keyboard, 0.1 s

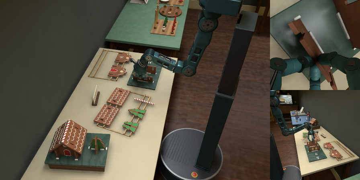R 49 1203 1455, 11 93 35, 96 -20 22, 6, tips 0 -10 149, 12 7 151, -9 5 149. Base. Camera 1284, 0 68 74, 100 0 0

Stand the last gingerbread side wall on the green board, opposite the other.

> d1 w2 k2 j1 x6
